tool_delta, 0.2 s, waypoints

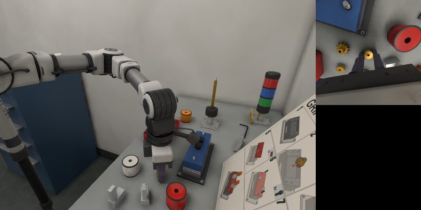R 1 392 352, 0 100 0, 9 0 -100, 25. Base. Camera 409, -1 44 90, 100 2 0

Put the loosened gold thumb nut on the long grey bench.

R500500502500500500515 B499500500
